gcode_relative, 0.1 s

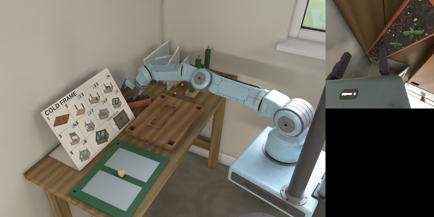R 870 61 56, 44 15 -89, -86 -23 -46, 72. Base. Camera -173 988 1018, 53 -59 -60, -75 -66 -1

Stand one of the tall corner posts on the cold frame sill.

G91 G1 X0.6 Y-0.8 Z5.0 A0.2 B0.2 C0.0 S72.0
